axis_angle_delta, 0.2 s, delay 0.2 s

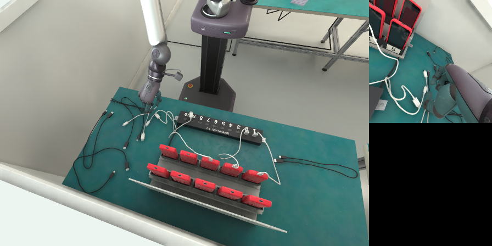R 597 -145 108, 7 -1 -100, 95 -30 7, 8, tips 17 31 106, 18 64 108, 6 44 74, -10 40 66, -21 39 60. Base. Camera 937 137 754, -42 -18 -89, -29 96 -6

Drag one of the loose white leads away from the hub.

position: -3.7 3.4 -7.0; rotation: 0.01 -0.10 -0.99 8.4; gripper: 0.8; thumb: 0.0 0.0 0.0; index: -0.1 0.0 -0.1; middle: -0.1 0.0 0.1; ring: 0.0 0.0 0.0; little: 0.0 0.0 0.0
base: 0.0 0.0 0.0
